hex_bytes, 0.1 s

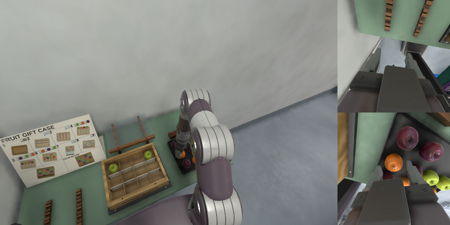R 76 824 465, 0 100 0, 51 0 86, 69. L -493 715 34, 0 100 -1, 92 0 40, 70. Base. Camera 884, 0 72 69, 100 0 0

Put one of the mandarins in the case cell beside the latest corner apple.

8057FE84780080080043B800800800800800800423800800800
